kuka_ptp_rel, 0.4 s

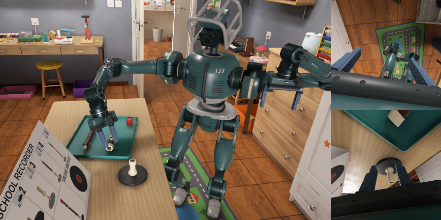R joints 96 48 -100 72 -64 72 -55, 575 -268 104, 11 40 -91, -96 27 1, 42. L joints 151 76 -114 119 121 -113 63, 300 338 292, 0 0 -100, 27 -96 0, 110. Torso joints 256. Base. Camera 1323 271 718, -83 -33 -45, -39 92 4

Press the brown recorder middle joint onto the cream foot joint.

R: PTP_REL {A1 2.23, A2 18.90, A3 -4.92, A4 14.94, A5 -5.75, A6 -14.17, A7 20.60}
